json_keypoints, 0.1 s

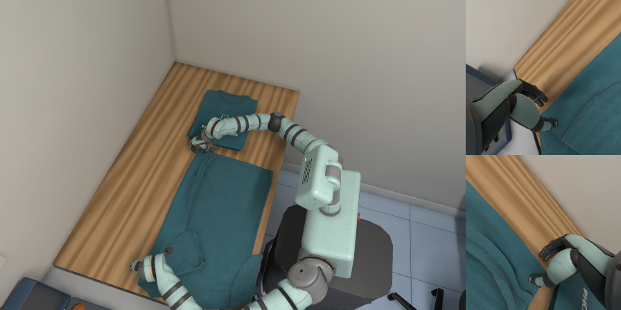R 650 -239 840, -12 0 -99, 99 0 -12, 35, tips 12 15 105, 18 63 105, 3 63 105. L 656 322 841, -12 0 -99, -99 -1 12, 34, tips 12 -16 105, 18 -63 105, 4 -63 105. Base. Camera 326 529 2061, 12 -54 -83, -96 -29 5
{"right": {"points": [665.2, -238.8, 959.2, 622.9, -238.9, 843.5, 677.7, -238.9, 836.7], "thumb": [12.2, 15.3, 104.6], "index": [17.7, 63.2, 105.2], "middle": [3.4, 63.2, 105.3]}, "left": {"points": [670.8, 322.2, 960.4, 629.2, 321.6, 844.6, 683.2, 322.1, 837.9], "thumb": [12.1, -16.0, 104.9], "index": [17.7, -63.2, 105.4], "middle": [3.6, -63.1, 105.2]}, "base": [0.0, 0.0, 0.000]}

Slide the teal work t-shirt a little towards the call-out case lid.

{"right": {"points": [666.3, -238.6, 954.5, 623.8, -238.7, 838.9, 679.0, -238.7, 832.0], "thumb": [12.3, 15.0, 104.6], "index": [17.7, 63.1, 105.1], "middle": [3.4, 63.0, 105.2]}, "left": {"points": [672.0, 321.5, 955.6, 630.3, 320.9, 839.9, 684.3, 321.4, 833.2], "thumb": [12.3, -15.8, 104.9]}, "base": [-0.1, 0.0, 0.000]}
